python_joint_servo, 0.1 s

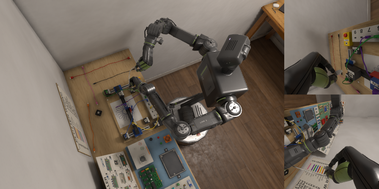R joints 94 39 -51 97 97 -71 -61, 529 -86 452, 74 20 -64, -25 97 0, 1, tips 17 35 125, 16 58 125, 7 44 65, -10 42 58, -22 41 52. L joints 92 16 -92 85 79 -42 -51, 580 -87 205, 72 -8 -70, 28 94 18, 0, tips 15 -36 125, 16 -57 126, 6 -44 74, -10 -40 66, -21 -39 60. Torso joints 460. Base. Camera 627 468 1424, -9 -37 -92, -99 17 3
right.servo_j([1.638, 0.685, -0.897, 1.686, 1.693, -1.237, -1.069])
right.gripper.move(0.001)
right.move_thumb(0.017, 0.035, 0.125)
right.move_index(0.016, 0.058, 0.125)
right.move_middle(0.007, 0.044, 0.065)
right.move_ring(-0.010, 0.042, 0.058)
right.move_little(-0.022, 0.041, 0.052)
left.servo_j([1.598, 0.281, -1.598, 1.481, 1.371, -0.731, -0.894])
left.gripper.move(0.000)
left.move_thumb(0.015, -0.036, 0.125)
left.move_index(0.016, -0.057, 0.126)
left.move_middle(0.006, -0.044, 0.074)
left.move_ring(-0.010, -0.040, 0.066)
left.move_little(-0.021, -0.039, 0.060)
torso.move(0.460)
base.move(0.000, 0.000, 0.000)

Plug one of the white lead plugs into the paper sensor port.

right.gripper.move(0.000)
right.move_thumb(0.017, 0.042, 0.123)
right.move_index(0.017, 0.051, 0.123)
right.move_little(-0.021, 0.041, 0.052)
left.servo_j([1.598, 0.281, -1.598, 1.481, 1.370, -0.730, -0.893])
left.move_thumb(0.015, -0.041, 0.125)
left.move_index(0.017, -0.052, 0.126)
